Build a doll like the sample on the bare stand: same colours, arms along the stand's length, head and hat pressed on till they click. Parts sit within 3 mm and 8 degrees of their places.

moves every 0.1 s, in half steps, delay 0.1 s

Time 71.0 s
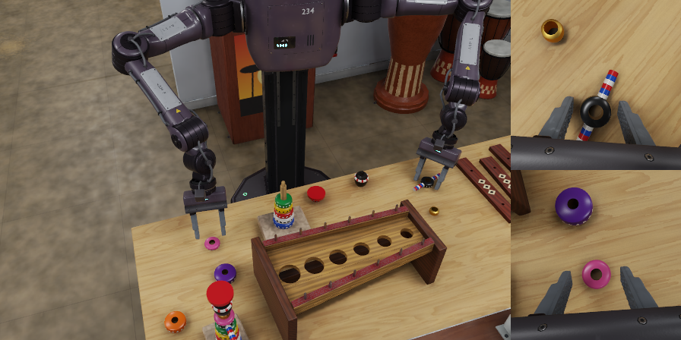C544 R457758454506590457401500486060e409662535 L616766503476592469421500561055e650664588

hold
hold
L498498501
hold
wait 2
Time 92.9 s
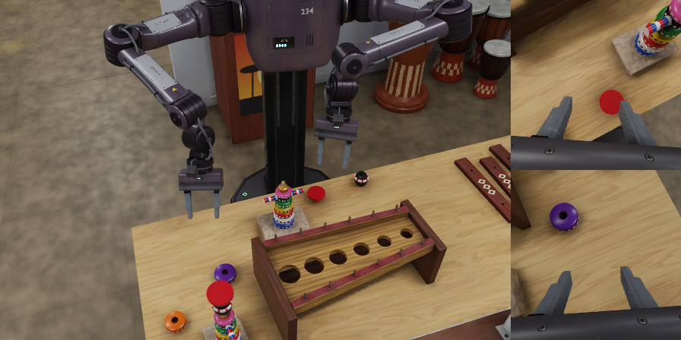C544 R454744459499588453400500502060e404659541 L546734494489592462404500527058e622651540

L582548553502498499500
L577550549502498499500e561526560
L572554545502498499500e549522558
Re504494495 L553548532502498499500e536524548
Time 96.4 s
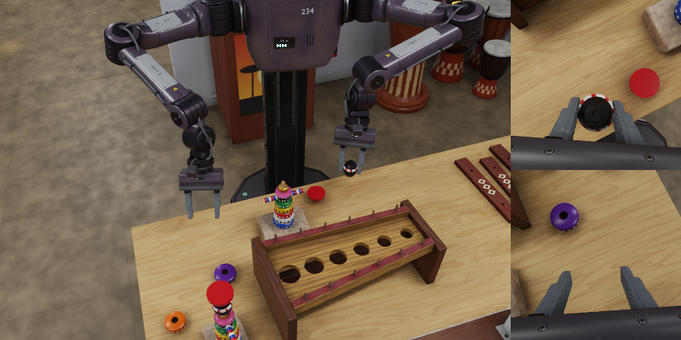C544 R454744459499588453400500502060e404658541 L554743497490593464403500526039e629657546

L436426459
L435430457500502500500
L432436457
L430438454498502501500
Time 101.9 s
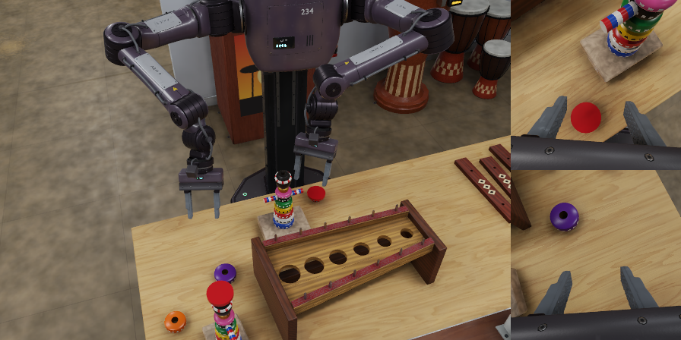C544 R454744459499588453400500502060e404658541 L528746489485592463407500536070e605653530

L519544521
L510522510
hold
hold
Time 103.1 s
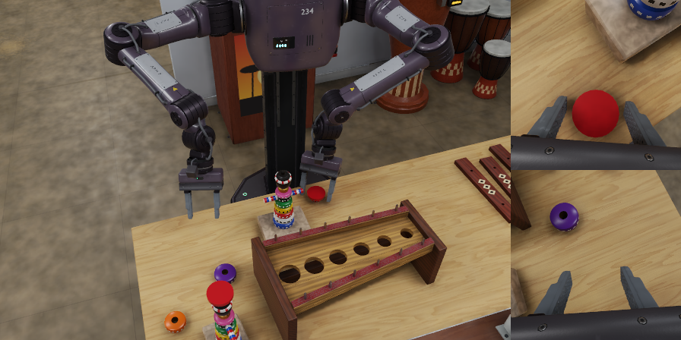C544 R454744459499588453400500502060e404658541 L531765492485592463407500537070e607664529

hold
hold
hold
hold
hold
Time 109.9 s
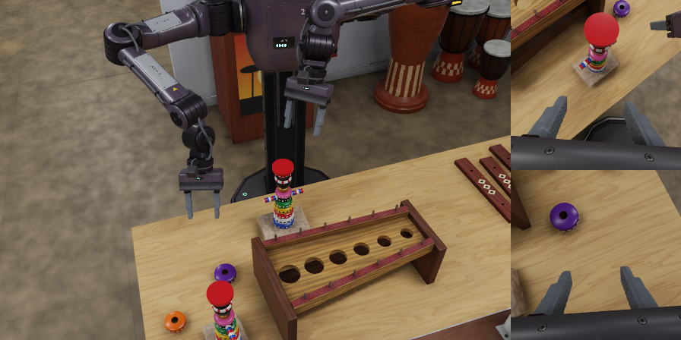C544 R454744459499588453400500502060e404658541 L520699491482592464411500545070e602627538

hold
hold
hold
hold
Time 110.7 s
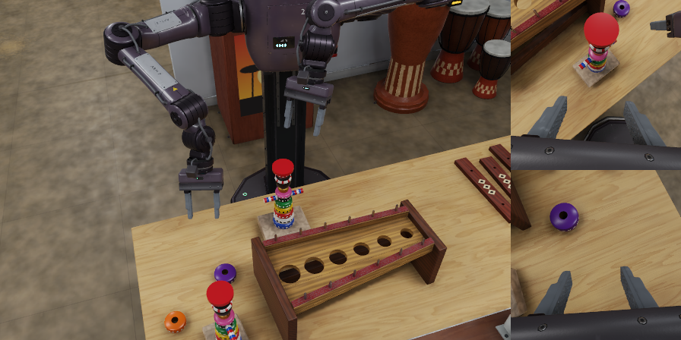C544 R454744459499588453400500502060e404658541 L520699491482592464411500545070e602627538

done
